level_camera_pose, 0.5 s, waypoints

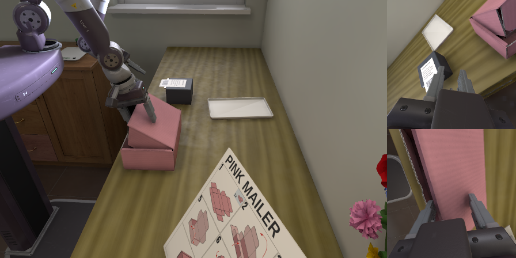R -167 471 735, 25 96 8, 97 -25 -7, 67. L -215 447 1018, 81 57 -8, -51 65 -56, 30. Base. Camera 1383, 0 57 82, 100 1 0
R458618434525596508597475493067 L446612505581557492449565444030 B500500500

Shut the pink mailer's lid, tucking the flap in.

R457622434540591512592460494067 L446611531590544501456590500030
